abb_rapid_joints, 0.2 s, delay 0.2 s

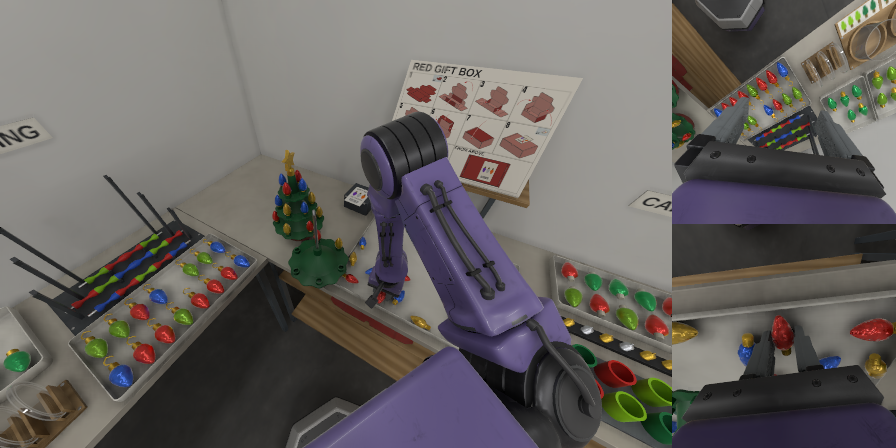R joints 127 -3 -13 128 -57 10 100, 356 -333 23, 8 -10 -99, 80 59 0, 30. L joints 168 44 16 88 -9 -110 34, 475 401 424, 0 0 -100, 21 98 0, 94. Torso joints 751. Base. Head -28 46. Camera 121 -38 709, 61 -33 -72, -47 -88 0
T_ROB_R: MoveAbsJ [126.7,-2.5,-13.3,127.8,-57.2,10.0,100.2], vmax, fine, tool0;
T_ROB_R: g_MoveTo 29.7;
T_ROB_L: MoveAbsJ [167.9,43.9,16.0,88.5,-9.4,-110.0,34.0], vmax, fine, tool0;
T_ROB_L: g_MoveTo 94.0;
Set_torso [751.4];
Set_base [0.0,0.0,0.0];
Set_head [-27.9,46.0];

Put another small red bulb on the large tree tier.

T_ROB_R: MoveAbsJ [128.7,-1.4,-13.0,128.7,-57.8,8.3,100.5], vmax, fine, tool0;
T_ROB_R: g_MoveTo 24.7;
T_ROB_L: MoveAbsJ [167.9,44.0,16.0,88.5,-9.4,-110.0,34.0], vmax, fine, tool0;
Set_head [-27.9,45.8];
